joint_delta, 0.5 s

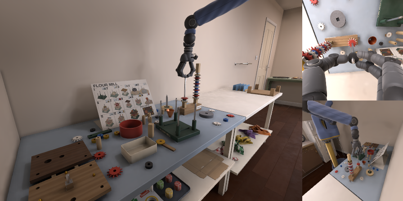R joints 59 127 -86 105 -62 10 54, 152 -943 284, 3 -5 -100, 95 30 1, 19, tips 0 -22 158, 15 20 160, -15 19 160. Torso joints 798. Base. Camera 608 9 376, -19 -95 -25, -98 20 -1

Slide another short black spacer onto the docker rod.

R581555396577651355489497t500501499i500498499m500498500 B500500500
